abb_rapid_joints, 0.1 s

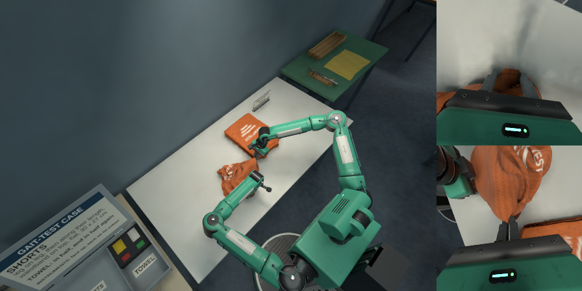R joints 117 36 -127 95 -57 59 -47, 625 -173 957, -1 26 -97, 100 -1 -1, 4. L joints 84 13 -99 98 -98 81 -86, 511 -41 820, 0 0 -100, -13 99 0, 52. Torso joints 578. Base. Camera 182 487 2240, 44 -36 -82, -68 -73 -4
T_ROB_R: MoveAbsJ [117.4,36.0,-126.6,94.5,-56.6,59.5,-47.2], vmax, fine, tool0;
T_ROB_R: g_MoveTo 3.9;
T_ROB_L: MoveAbsJ [83.8,13.1,-98.8,98.1,-98.0,80.9,-86.2], vmax, fine, tool0;
T_ROB_L: g_MoveTo 51.9;
Set_torso [577.8];
Set_base [0.0,0.0,0.0];

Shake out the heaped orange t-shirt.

T_ROB_R: g_MoveTo 0.0;
T_ROB_L: MoveAbsJ [83.8,13.1,-98.9,98.2,-98.1,80.9,-86.1], vmax, fine, tool0;
Set_base [-0.1,-0.1,0.0];
